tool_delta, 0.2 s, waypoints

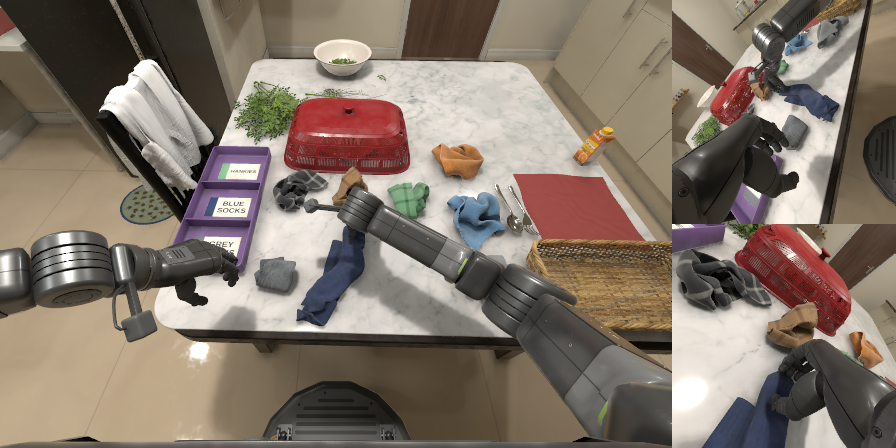R 46 628 461, 0 100 0, 14 0 99, 35, tips 15 22 124, 21 71 125, 4 72 125, -12 72 122, -28 74 109. L -216 499 225, 1 100 0, -71 0 -71, 39, tips 15 -19 124, 21 -74 125, 4 -74 125, -13 -75 122, -28 -76 109. Base. Head 0 52. Camera 644, 0 80 60, 100 0 0

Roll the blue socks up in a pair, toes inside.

R500500501500500500495t500506499i500497500m500499500r500495500l500495500 L500500500500500500501t500500500i500500500m500500500r500501500l500501500 B500500500 E499499
